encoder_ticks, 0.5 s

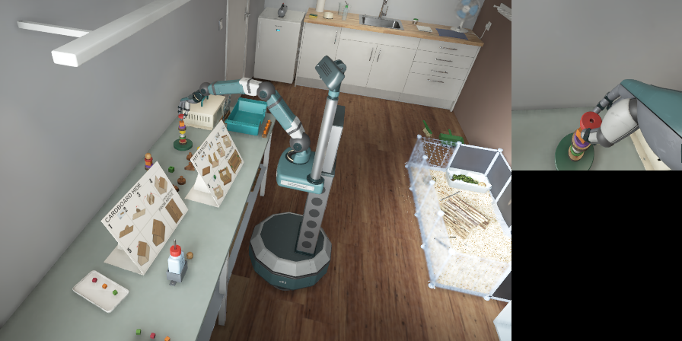R joints 6 35 72 31 35, 779 -46 1000, 22 33 -92, 83 -56 0, 20, tips 16 22 124, 15 70 125, 7 45 63. Torso joints 514. Base. Camera -22 1747 2074, 14 -79 -60, -97 -23 8
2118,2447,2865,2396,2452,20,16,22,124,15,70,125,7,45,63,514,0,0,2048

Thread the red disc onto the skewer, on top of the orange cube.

2117,2457,2883,2367,2454,5,17,35,122,17,58,122,7,45,63,514,0,0,2048
